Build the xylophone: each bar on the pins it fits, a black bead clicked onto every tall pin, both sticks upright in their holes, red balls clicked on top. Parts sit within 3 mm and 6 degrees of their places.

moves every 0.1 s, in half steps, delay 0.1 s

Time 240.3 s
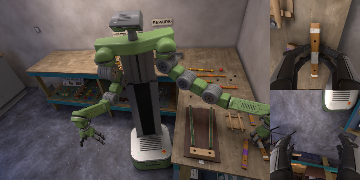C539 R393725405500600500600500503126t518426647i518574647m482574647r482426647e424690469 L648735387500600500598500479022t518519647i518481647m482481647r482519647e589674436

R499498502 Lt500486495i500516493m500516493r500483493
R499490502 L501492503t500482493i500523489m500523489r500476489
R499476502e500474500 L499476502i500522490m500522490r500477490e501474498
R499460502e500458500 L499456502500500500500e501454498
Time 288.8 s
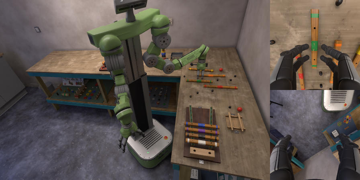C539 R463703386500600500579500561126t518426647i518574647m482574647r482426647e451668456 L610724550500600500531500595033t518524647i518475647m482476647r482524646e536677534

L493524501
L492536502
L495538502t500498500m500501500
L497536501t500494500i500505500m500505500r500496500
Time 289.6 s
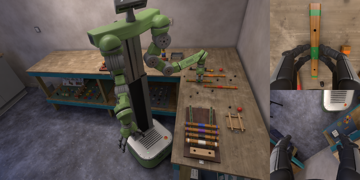C539 R463703386500600500579500561126t518426647i518574647m482574647r482426647e451668456 L609735550500600500531500595023t518518647i518480647m482480647r482520646e535682533

Lt500500499r500496500
Lt500494498i500506498m500507498r500496499e500512500
L498482499t500487496i500515495m500515495r500488495
L501456498t500482493i500523490m500524490r500480491
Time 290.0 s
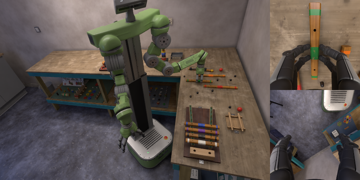C539 R463703386500600500579500561126t518426647i518574647m482574647r482426647e451668456 L609735550500600500531500595021t518517647i518480647m482481647r482518647e535683533

L507428488t500482492i500525489m500524489r500478490
L512412468t500483493
L522422442500498500500
L532448419m500523490
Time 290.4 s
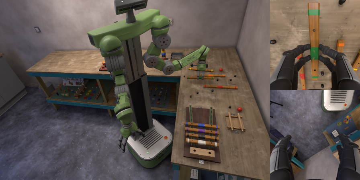C539 R463703386500600500579500561126t518426647i518574647m482574647r482426647e451668456 L610722547500600500531500595018t519515647i518481646m482483646r482517646e537678533

L534474402
L529490395
L519498392
L510500392
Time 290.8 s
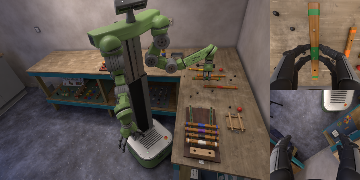C539 R463703386500600500579500561126t518426647i518574647m482574647r482426647e451668456 L617715527500600500530500595018t519515647i518481646m482483646r482517646e544675531

L502498390
L496498389498498499500
L488498390
L483500391
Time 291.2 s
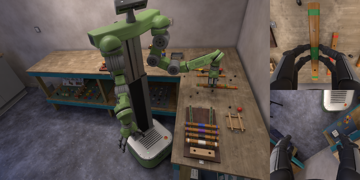C539 R463703386500600500579500561126t518426647i518574647m482574647r482426647e451668456 L618715503500600501530499596018t519515647i518481646m482483646r482517646e548676525

L475500394
L470500395
L462498396
L457498398
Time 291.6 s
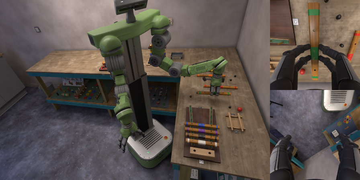C539 R463703386500600500579500561126t518426647i518574647m482574647r482426647e451668456 L613715479500600501529499596018t519515647i518481646m482483646r482517646e551677517

L451498401497498501500
L444500405
L438498408
L433498412
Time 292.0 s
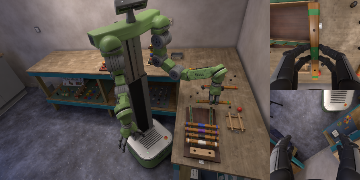C539 R463703386500600500579500561126t518426647i518574647m482574647r482426647e451668456 L603715458500600501528499596018t519515647i518481646m482483646r482517646e551678508

L429498417
L425498419
L428498430
L436498446
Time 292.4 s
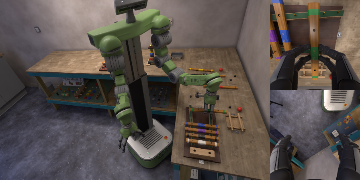C539 R463703386500600500579500561126t518426647i518574647m482574647r482426647e451668456 L588715439500600500528500596018t519515647i518481646m482483646r482517646e548678500

L452498463
L470498480
L487498491
hold
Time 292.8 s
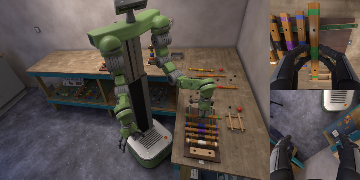C539 R463703386500600500579500561126t518426647i518574647m482574647r482426647e451668456 L577715429500600500528500596018t519515647i518481646m482483646r482517646e545679495

L499498502
hold
hold
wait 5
L500500504500502500500
